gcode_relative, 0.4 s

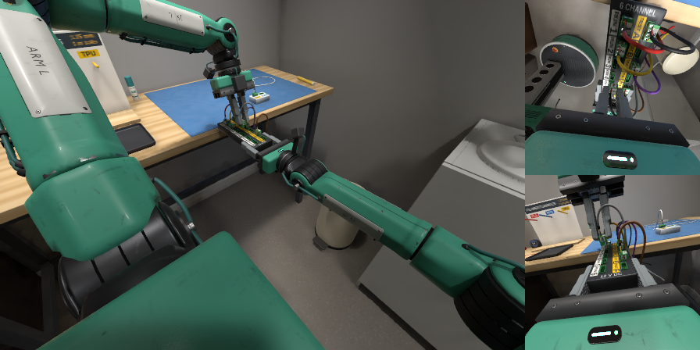R 440 499 865, -2 100 2, 100 2 0, 70. L 429 545 924, 0 -36 -93, 100 1 0, 14. Camera 108 69 1210, 48 57 -66, 77 -64 0

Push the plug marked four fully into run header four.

T1 G91 G1 X-0.1 Y0.1 Z0.0 A0.0 B0.0 C0.0 S59.9
T2 G91 G1 X-1.5 Y0.0 Z-14.5 A0.0 B0.0 C0.0 S0.0
